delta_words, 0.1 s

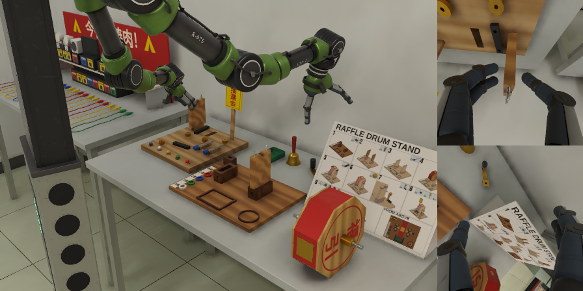R 334 585 1492, 38 88 27, 89 -43 15, 126, tips 0 -75 146, 12 74 147, -12 74 147. L -157 754 2025, 42 82 40, -69 0 73, 36, tips 0 27 145, 12 -26 147, -12 -26 147. Base. Camera 905, -1 43 90, 100 3 0

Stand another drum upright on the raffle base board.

R right 0 L right 18 down 32 away 16 close 12t500489496i500508498m500508498 B500500500
